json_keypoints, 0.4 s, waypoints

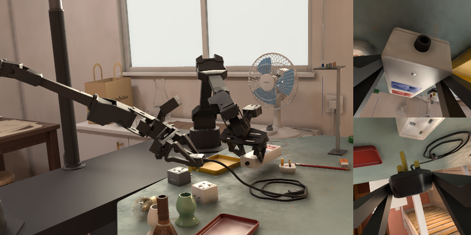R 435 -65 122, 77 35 -53, -42 91 0, 49. L 431 230 45, 3 57 -82, -100 2 -2, 55. Camera 1066 -839 424, -65 74 -19, 76 65 -6
{"right": {"points": [342.7, -107.1, 186.5, 449.4, -95.7, 122.7, 420.4, -33.3, 122.3]}, "left": {"points": [427.4, 162.1, 144.1, 393.0, 231.0, 44.7, 468.4, 229.3, 46.0]}}

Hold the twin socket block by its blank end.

{"right": {"points": [342.7, -107.2, 186.4, 448.4, -93.7, 122.6, 421.3, -35.7, 122.2]}, "left": {"points": [427.2, 159.9, 151.1, 395.1, 228.6, 51.6, 465.6, 227.1, 52.8]}}
